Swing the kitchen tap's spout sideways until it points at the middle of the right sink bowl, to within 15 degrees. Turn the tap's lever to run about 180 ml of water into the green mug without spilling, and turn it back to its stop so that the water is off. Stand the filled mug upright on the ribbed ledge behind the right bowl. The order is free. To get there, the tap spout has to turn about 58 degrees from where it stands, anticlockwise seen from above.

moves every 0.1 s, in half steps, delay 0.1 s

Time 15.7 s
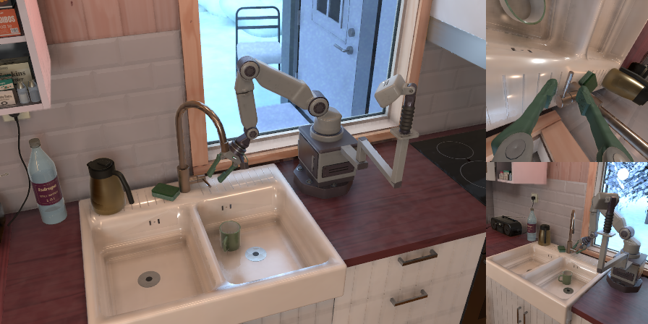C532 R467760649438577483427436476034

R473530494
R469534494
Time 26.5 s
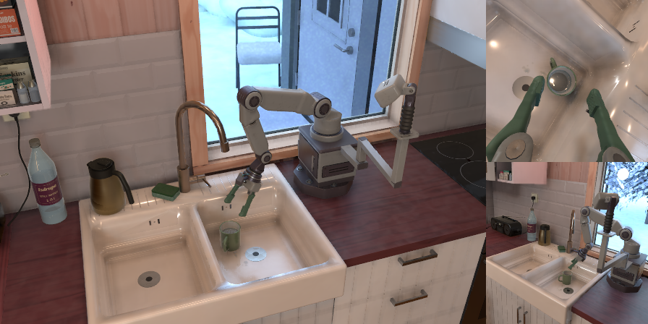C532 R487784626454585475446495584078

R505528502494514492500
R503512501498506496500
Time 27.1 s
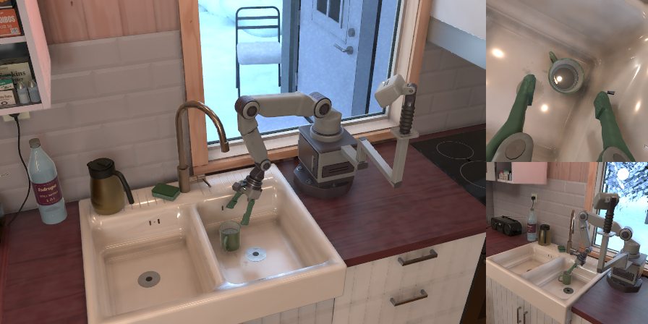C532 R487788626456587476452500588100

R492518497
R485536491
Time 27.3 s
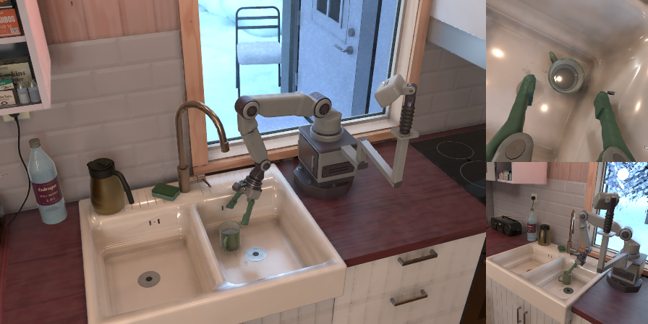C532 R487789626456587476452500588100

R479548487
R477552486
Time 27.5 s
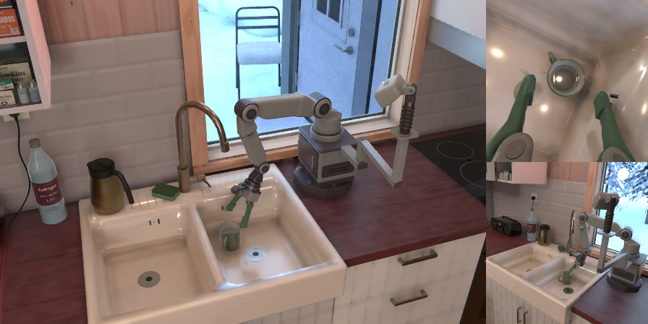C532 R485793625456587476452500588100

R477550486
R479546487
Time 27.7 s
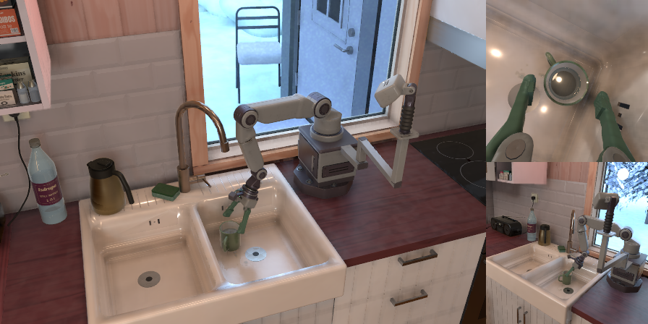C532 R482799623456587476452500588100

R480544489
R483534490
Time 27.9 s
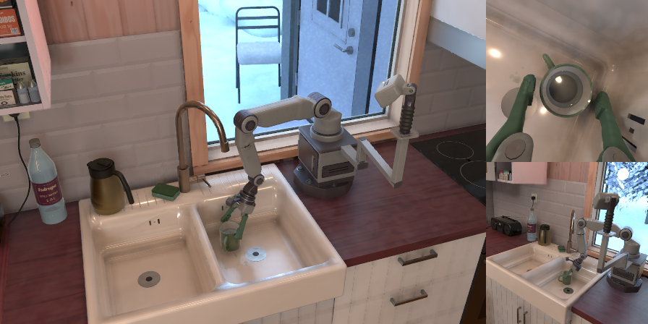C532 R480804622456587476452500588100

R489522494
R495510498
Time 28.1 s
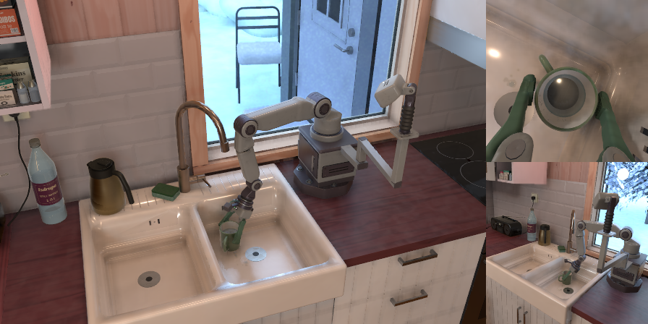C532 R478807621456587476452500588100

R497504499
hold
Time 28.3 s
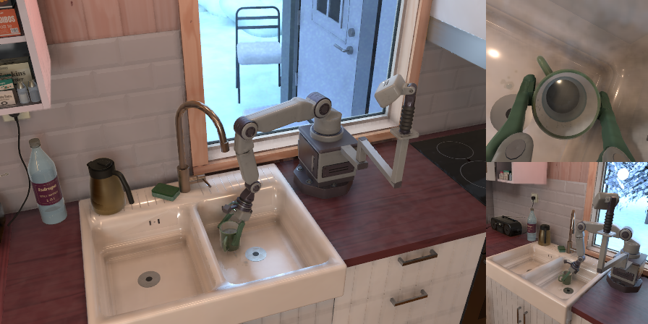C532 R478808621456587476452500588100

R500500500500500500468
hold
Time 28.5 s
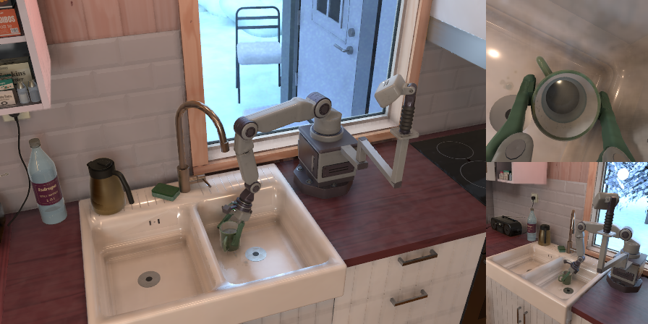C532 R478808621456587476452500588099

hold
hold
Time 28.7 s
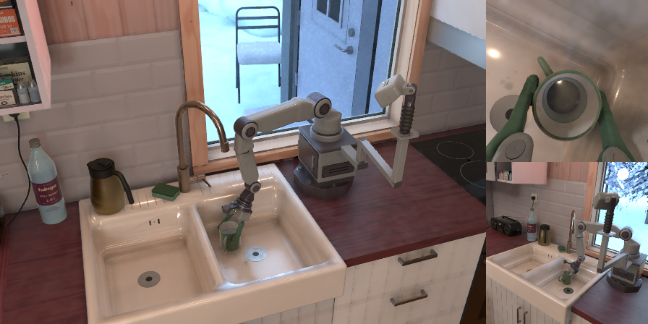C532 R478808621456587476452500587091

hold
hold
